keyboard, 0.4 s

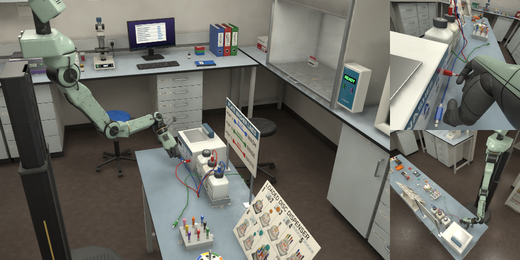R -91 1144 1865, 41 91 9, 23 -1 -97, 25, tips 22 25 129, 23 87 130, 8 52 90, -13 49 80. Base. Camera 1208, 0 46 89, 100 -1 0

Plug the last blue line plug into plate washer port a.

> a2 f26 w32 i1 q6 l4 x1
